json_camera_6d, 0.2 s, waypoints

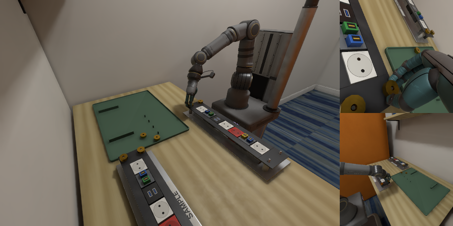R 105 -44 769, 4 84 54, -48 49 -73, 16, tips 5 25 103, 17 53 105, 3 54 105. Base. Camera 453, -3 -83 -55
{"arm": {"position": [0.105, -0.044, 0.769], "rotation": [0.879, 0.232, -0.417, -0.476, 0.491, -0.730], "gripper": 0.016, "thumb": [0.005, 0.025, 0.103], "index": [0.017, 0.053, 0.105], "middle": [0.003, 0.054, 0.105]}, "base": [0.000, 0.000, 0.000]}

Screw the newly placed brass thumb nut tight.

{"arm": {"position": [0.104, -0.046, 0.770], "rotation": [0.877, 0.238, -0.418, -0.480, 0.494, -0.725], "gripper": 0.002, "thumb": [0.007, 0.029, 0.103], "index": [0.016, 0.050, 0.105], "middle": [0.003, 0.053, 0.105]}, "base": [0.000, 0.000, 0.000]}
